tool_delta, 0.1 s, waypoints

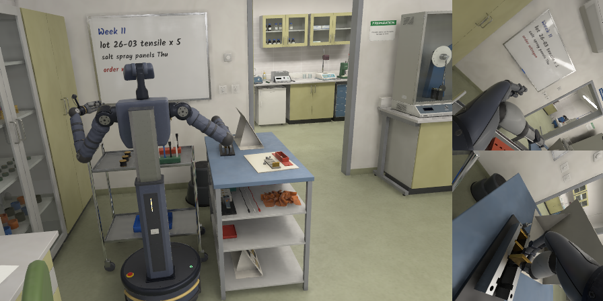R -26 720 2483, 41 91 3, 1 -4 100, 4, tips 16 36 125, 25 53 126, 6 55 125, -10 43 56, -22 42 51. L -895 381 2373, 86 -8 50, 50 -4 -87, 96, tips 15 12 123, 21 -106 124, 4 -106 125, -13 -107 122, -28 -104 102. Base. Camera 1661, -1 31 95, 100 4 0

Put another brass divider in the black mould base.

R502500505501501500496t503513496i497492497m500496498r500499500l500500500 L499499500 B500500500
